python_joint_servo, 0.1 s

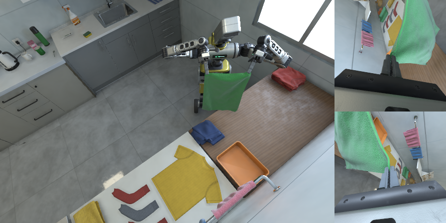R joints 132 45 -79 114 -97 87 -22, 441 -129 505, 83 14 -54, 54 0 84, 3. L joints 101 46 -44 115 80 -90 145, 441 134 505, 76 -42 -49, -54 0 -84, 3. Torso joints 374. Base. Camera 1224 -218 1345, -49 -16 -86, -8 99 -14
right.servo_j([2.301, 0.777, -1.376, 1.988, -1.689, 1.522, -0.387])
right.gripper.move(0.003)
left.servo_j([1.770, 0.796, -0.762, 2.005, 1.402, -1.579, 2.522])
left.gripper.move(0.003)
torso.move(0.374)
base.move(0.000, 0.000, 0.000)

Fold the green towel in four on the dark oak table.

right.servo_j([2.301, 0.779, -1.375, 1.990, -1.689, 1.522, -0.388])
right.gripper.move(0.004)
left.servo_j([1.771, 0.796, -0.762, 2.005, 1.402, -1.580, 2.526])
left.gripper.move(0.002)
base.move(0.000, 0.000, 0.125)
